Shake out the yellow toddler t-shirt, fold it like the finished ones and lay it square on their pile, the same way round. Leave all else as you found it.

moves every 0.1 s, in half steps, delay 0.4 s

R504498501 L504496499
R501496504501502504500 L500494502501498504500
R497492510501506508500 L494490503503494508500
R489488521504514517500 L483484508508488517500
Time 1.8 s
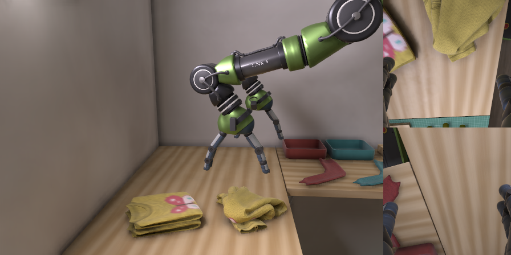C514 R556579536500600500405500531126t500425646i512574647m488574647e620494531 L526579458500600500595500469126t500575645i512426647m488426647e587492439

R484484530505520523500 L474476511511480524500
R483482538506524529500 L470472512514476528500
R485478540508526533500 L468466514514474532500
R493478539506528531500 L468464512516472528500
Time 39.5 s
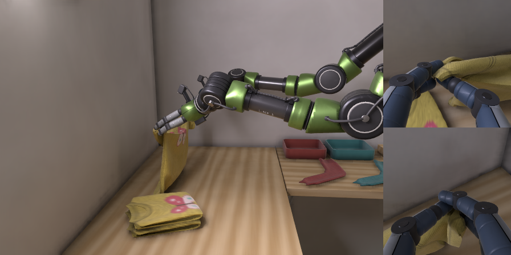C514 R494566590421554527544521588000t500499644i512498645m488507647e624535553 L478565501418551527541518590000t500495642i512487651m488478644e596544439

R583562485503502492500 L583562483501500494500
R585560483505502493500 L585562483501498496500
R585558483 L585558483501498496500
R583556483503502492500 L583556485501498496500
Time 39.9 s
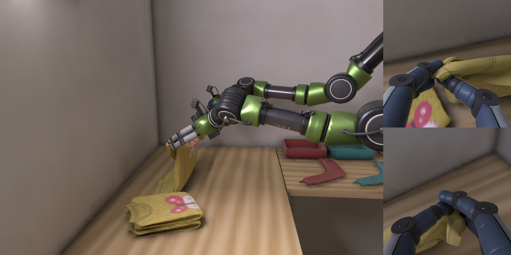C514 R506578588423558529546517587000t500499644i512498645m488507647e634545548 L490577499420553527540516590000t500495642i512487651m488477645e608552435

R579552482503502494500 L579552484499500496500
R575550484503502494500 L575552486499500496500
R573548485 L571548485
R570546487 L568546487
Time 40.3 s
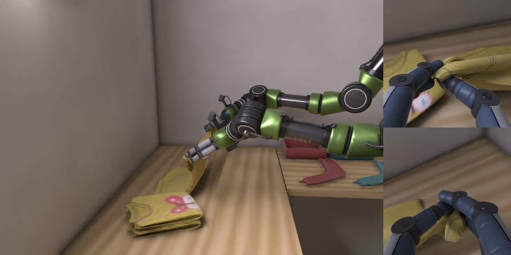C514 R517586586426559530547514587000t500499644i512498645m488507647e643551545 L502586497421555526540515590000t500495642i512487651m488477645e617556432

R568544487500500498500 L568544487
R566542487 L568542487
R566540487 L567540485
R566538487 L566540487
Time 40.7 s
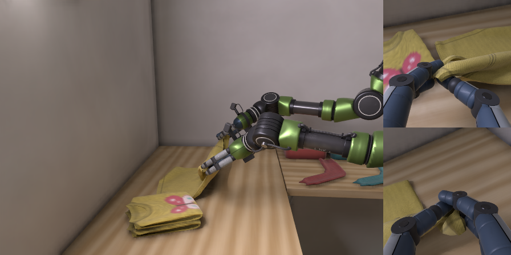C514 R529594584427561532548512587000t500499644i512498645m488507647e653556540 L513594495422557526540515590000t500495642i512487651m488477645e627560428

R566538487 L566538487
R566536487 L566536487
R564534486 L564534486
R564532488 L562532486
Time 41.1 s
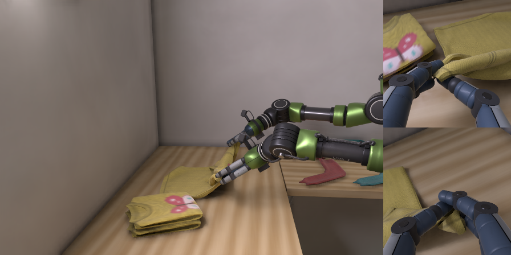C514 R539601582428562532548511587000t500499644i512498645m488507647e661559536 L524601493422557526540515590000t500495642i512487651m488477645e636562425

R554524489 L556526489
R543518492 L543520492
R527510494 L527510494
L515506496
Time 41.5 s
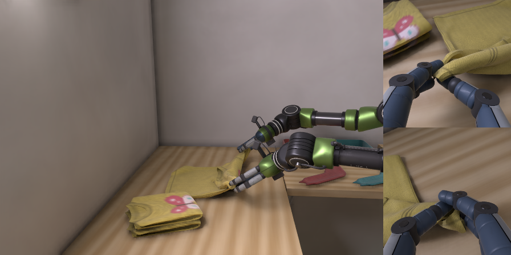C514 R550607580428562532548511587000t500499644i512498645m488507647e670562532 L534607491422557526540515590000t500495642i512487651m488477645e645563421

R506502499
hold
hold
hold
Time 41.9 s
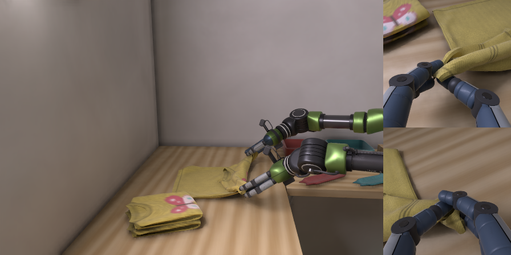C514 R556610579428562532548511587000t500499644i512498645m488507647e675563529 L540610490422557526540515590000t500495642i512487651m488477645e651563417

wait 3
L502500498
hold
hold
R488486500 L490486501
R473474504 L473474503
R451454508 L453454508
R436440512 L436440512
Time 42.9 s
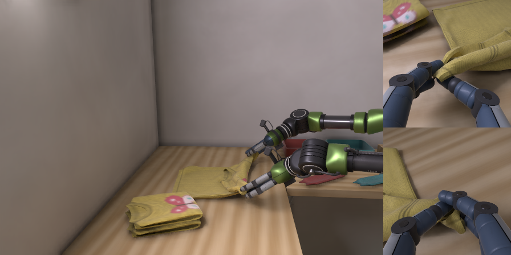C514 R556610579428562532548511587000t500499644i512498645m488507647e675563529 L541610490422557526540515590000t500495642i512487651m488477645e651563417

R425428514 L425428514
R421424516 L421422516
R421420516 L421420516
R423420516 L421420514
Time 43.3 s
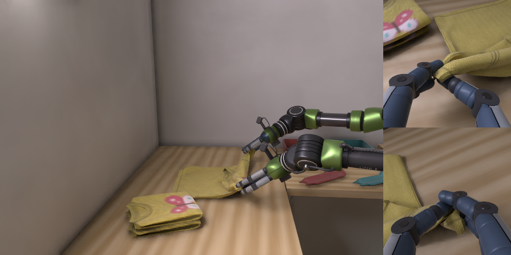C514 R552606580428562532548511587000t500499644i512498645m488507647e673562530 L536606491422557526540515590000t500495642i512487651m488477645e649563418

R423418516 L423420516
R425418516 L423420518
R427416518499500504500 L423416518
R427412520497498506500 L423412520502500502500
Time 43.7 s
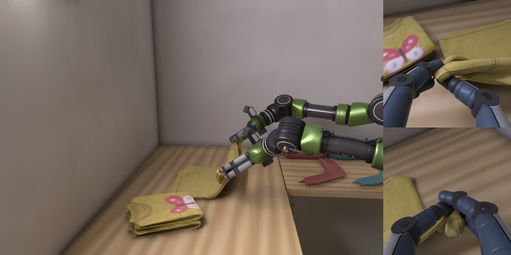C514 R538593583428562532548511587000t500499644i512498645m488507647e661559536 L522593494422557526540515590000t500495642i512487651m488477645e636562425

R427404520497498508500 L423404520503500504500
R427398520497498510500 L422400522503500506500
R427396520497498510500 L420396522503500506500
R429398521497498510500 L420396522501500506500
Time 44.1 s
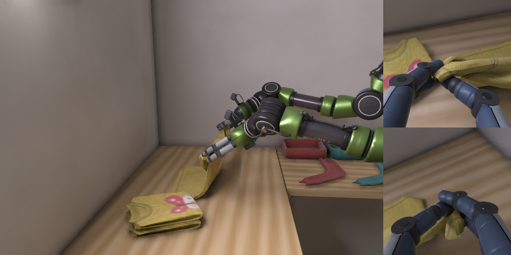C514 R525581586427561531548512587000t500499644i512498645m488507647e650555542 L510580497422557526540515590000t500495642i512487651m488477645e624559430

R431402521496496512500 L423402520501500506500
R435412520496496512500 L427412520503498506500
R441428520496498512500 L431428519503498506500
R447444519497498510500 L435446520503500506500
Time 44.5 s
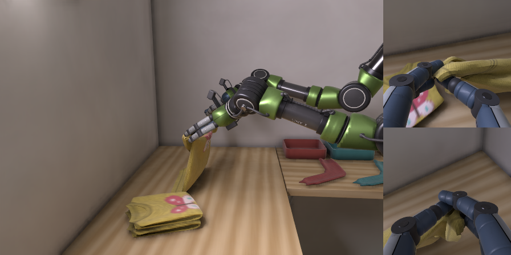C514 R515567589424558530546516587000t500499644i512498645m488507647e642550546 L498567500420554527540514591000t500495642i512487651m488477645e615555434

R455466520497498508500 L441464522501502506500
R461480523499498506500 L444480527501506504500
R467492532501500506500 L449490536501508504500
R473494539 L454496544501508504500
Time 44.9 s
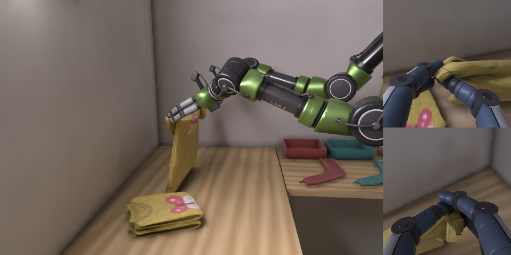C514 R504554592421555527544520588000t500500644i512498645m488507647e633543551 L486554503418551527539515591000t500495642i512487651m488477645e603548438

R480498544501500504500 L461498549501508504500
R484496544 L469498548501508504500
R491498537501500504500 L479498538501508504500t500490494i500527487m500503499
R499502526 L488502527502508502500t500491495i500526488m500502499
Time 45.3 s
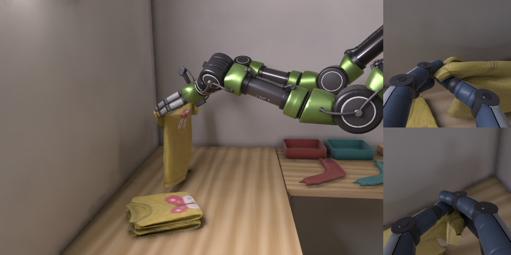C514 R498551596419552526543522588000t500500644i512498645m488507647e627536555 L477551508418549529541515590000t500495642i512487651m488477645e594541442

R504518513 L498518514t500493496i500524489m500500499
R510536503 L507534505m500499500
R514552498 L514552498
R521564495 L521564495
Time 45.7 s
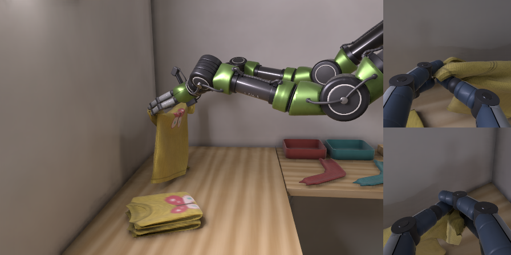C514 R494551603418550527542523588000t500500644i512498645m488507647e623530559 L472551516418547534545516588000t500495642i512487651m488478644e588534446

R527566494501502496500 L527566494500498498500
R534564490501502494500 L533566492501496496500
R542562485503504492500 L544564488501496494500
R553562483503504490500 L552564485503496492500
